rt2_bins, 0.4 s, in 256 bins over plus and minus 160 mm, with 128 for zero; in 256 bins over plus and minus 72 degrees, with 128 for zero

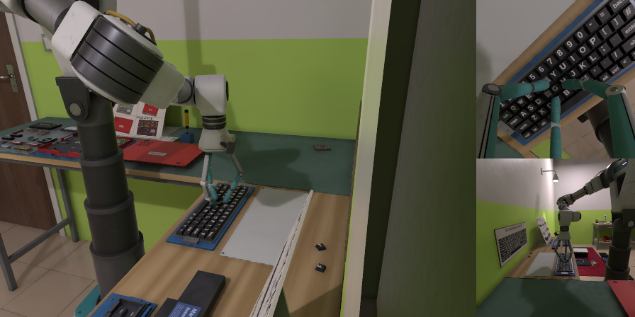R 356 -22 26, 0 0 -100, -97 -24 0, 24, tips 0 -18 199, 16 9 199, -16 9 199. Base. Camera 628 -825 474, -24 90 -37, 97 25 -3

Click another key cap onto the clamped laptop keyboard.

0 129 128 131 128 128 128 243 128 134 129 124 126 128 133 126 128 128 128 128
